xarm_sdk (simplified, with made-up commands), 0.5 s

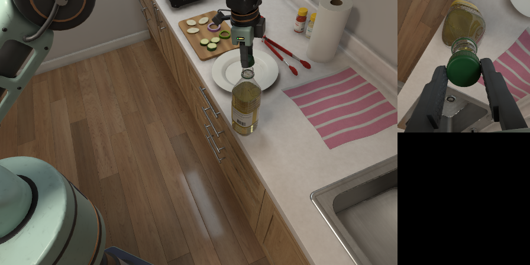R 603 -407 299, 1 -9 -100, 100 4 0, 35. Camera 18 -566 821, 50 30 -81, 39 -92 -9
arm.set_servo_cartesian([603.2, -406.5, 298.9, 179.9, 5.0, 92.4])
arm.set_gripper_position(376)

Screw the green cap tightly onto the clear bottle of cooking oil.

arm.set_servo_cartesian([603.8, -402.5, 284.5, 179.9, 4.9, 92.5])
arm.set_gripper_position(274)
